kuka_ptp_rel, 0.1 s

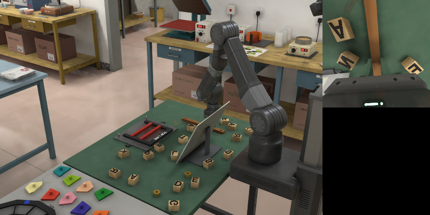R joints 20 50 101 0 29 -18, 441 -211 16, 0 0 -100, -4 -100 0, 23. Torso joints 533. Base. Camera -433 1418 1024, 54 -72 -43, -81 -59 -2

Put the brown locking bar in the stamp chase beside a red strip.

PTP_REL {A1 -0.01, A2 -0.41, A3 0.03, A4 0.00, A5 0.38, A6 0.01}
GRIP(11.8)
